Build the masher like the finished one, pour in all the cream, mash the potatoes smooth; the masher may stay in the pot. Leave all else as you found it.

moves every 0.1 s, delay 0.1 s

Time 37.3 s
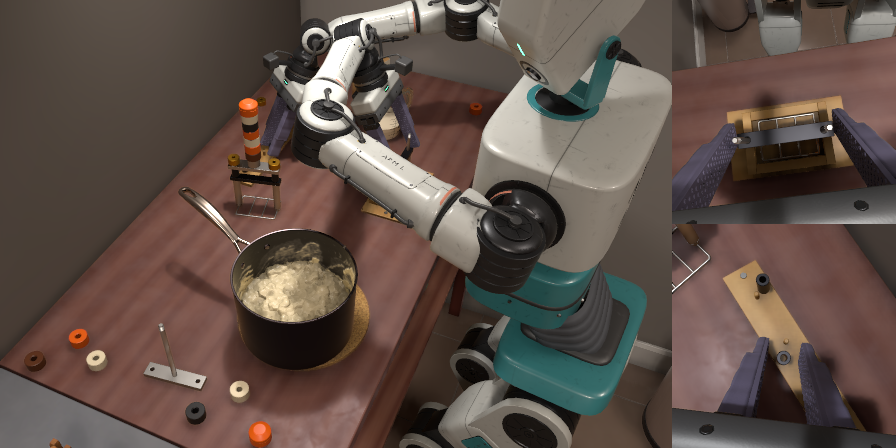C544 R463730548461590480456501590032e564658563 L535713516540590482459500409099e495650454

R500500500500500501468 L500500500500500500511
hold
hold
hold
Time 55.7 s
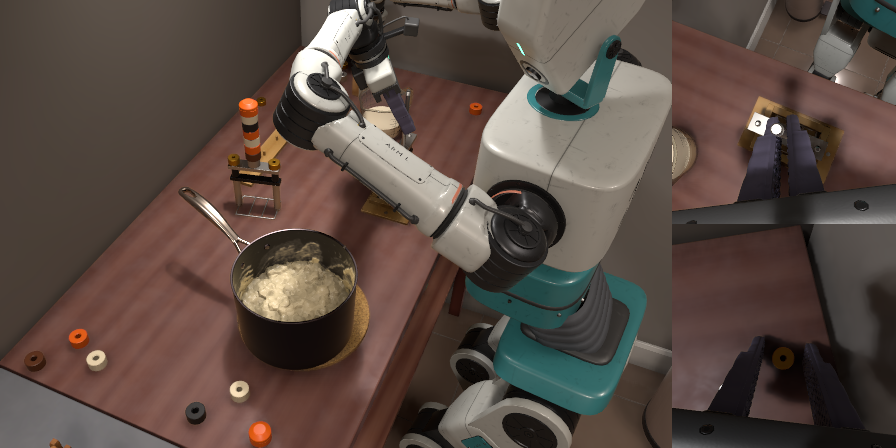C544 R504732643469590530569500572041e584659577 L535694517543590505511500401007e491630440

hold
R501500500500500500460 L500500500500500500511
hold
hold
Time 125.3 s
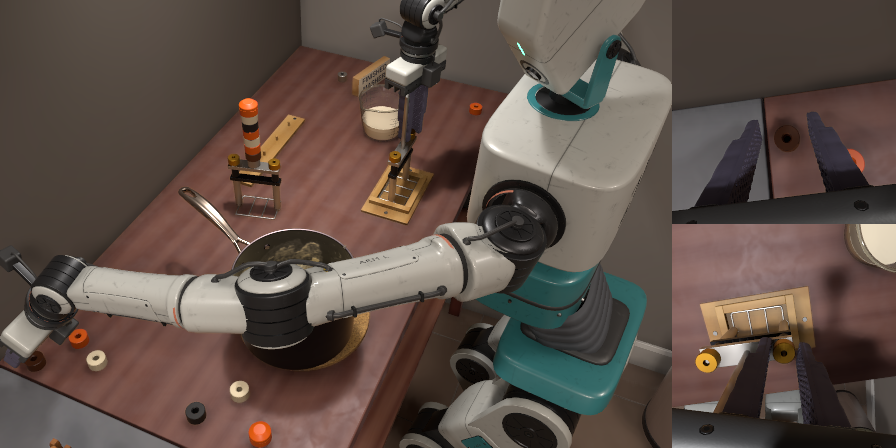C544 R537704527500600500558500581027e596621570 L376724412449583523541500591048e482654377

R500501500500446500500
R500500500500446500500e498510505
R500500500500446500500
R500500500500446500500
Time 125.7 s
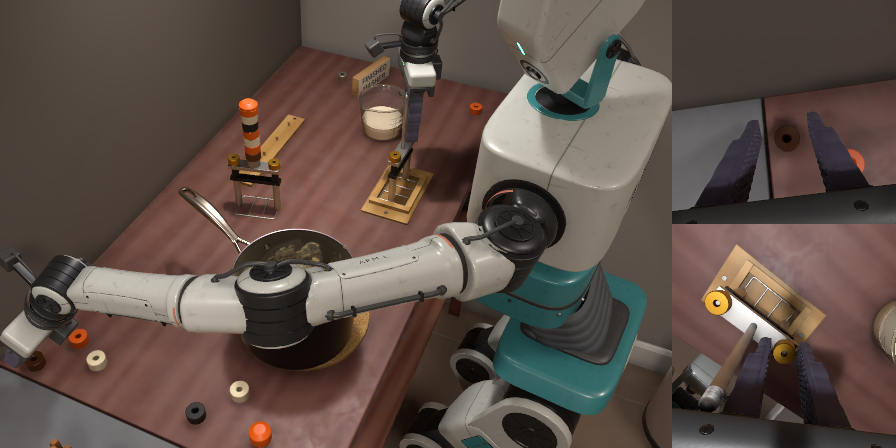C544 R537704527500600500481500598027e595626573 L376724412449583523541500591048e482654377

R500501500500446500500e499510504
R500500500500446500500
R500500500500446500500
R500500500500446500500e498508503
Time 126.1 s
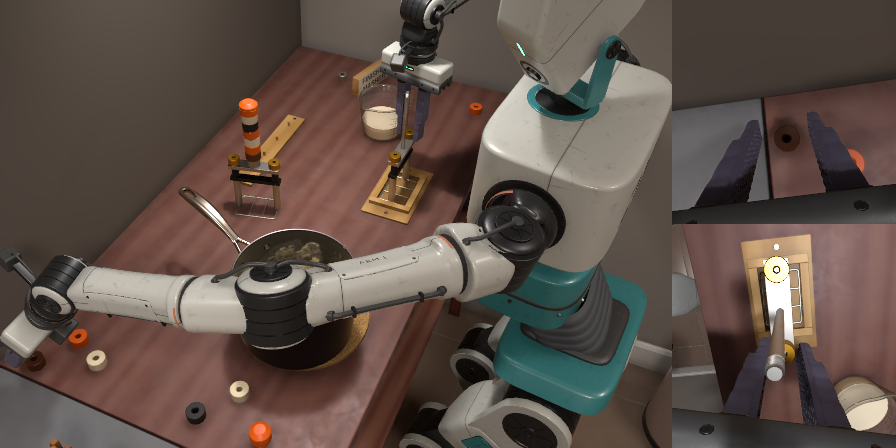C544 R537704526500600500416500554027e594631575 L376724412449583523541500591048e482654377

R500500500500446500500
R500500500500446500500
R500500500500446500500e498509502
R500500500500446500500
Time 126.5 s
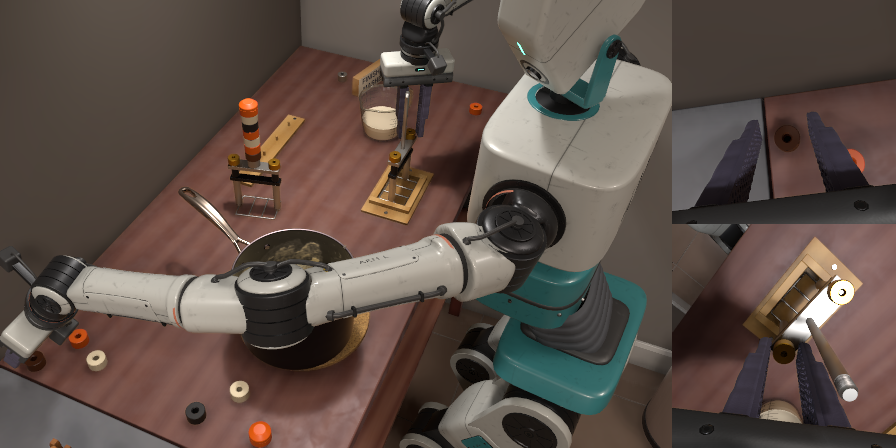C544 R537704527500600500403500476027e593635576 L376724412449583523541500591048e482654377

R500500500500446500500
R500500500500446500500e498506501
R500500500500446500500
R500500500500446500500
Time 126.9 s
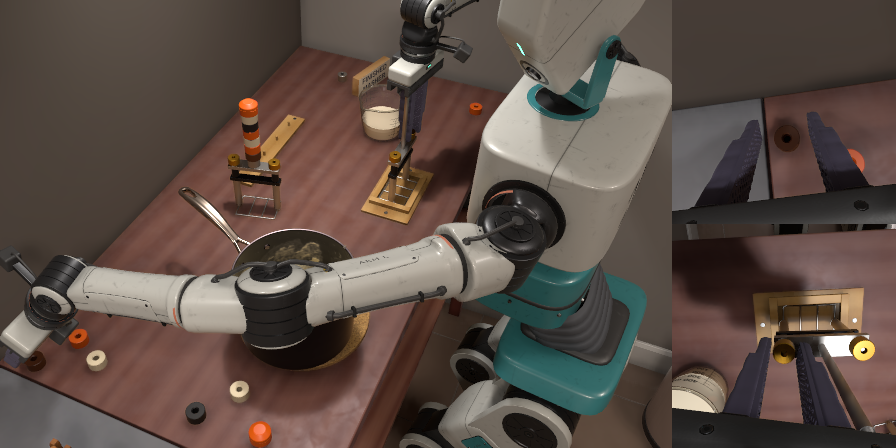C544 R537704527500600500451500413027e593638577 L376724412449583522541500591048e482654377

R500501500500446500500e497508501
R500500500500449500500
R500500500500468500500
hold
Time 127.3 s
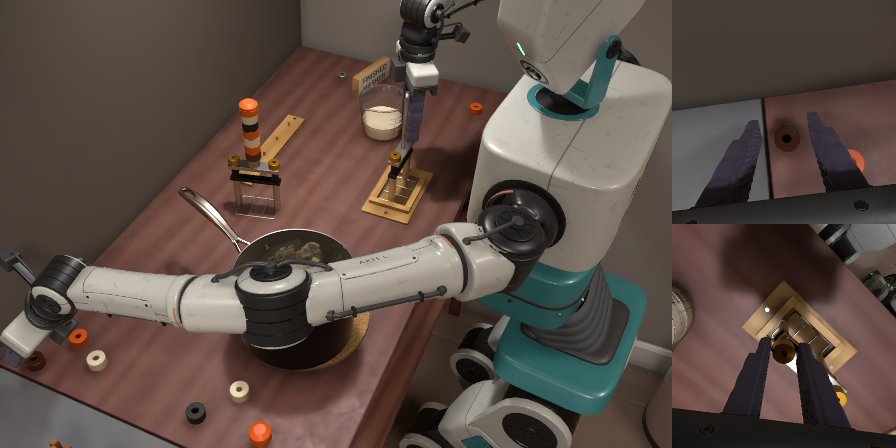C544 R537704526500600499524499403027e592642578 L376724412449583523541500591048e482654377

R500500500
R500500500500500500473
hold
R500500500
